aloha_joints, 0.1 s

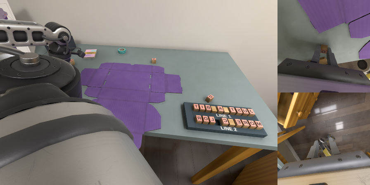R joints 94 97 -80 133 -81 100 -101, 271 -370 113, 0 0 -100, -68 -74 0, 34. L joints 75 132 -94 114 -91 89 -12, 58 555 23, -31 -4 -95, 11 -99 0, 21. Torso joints 311. Base. Head 54 46. Camera 87 65 386, 41 57 -72, 81 -58 0
[1.301, 2.312, -1.648, 1.997, -1.581, 1.553, -0.212, 0.19, 1.635, 1.702, -1.397, 2.317, -1.415, 1.752, -1.768, 0.31, 0.311, 0.000, 0.000, 0.000, 0.947, 0.799]

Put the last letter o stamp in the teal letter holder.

[1.298, 2.315, -1.634, 1.997, -1.574, 1.563, -0.215, 0.00, 1.635, 1.702, -1.397, 2.317, -1.415, 1.752, -1.768, 0.31, 0.311, 0.000, 0.000, 0.000, 0.946, 0.799]
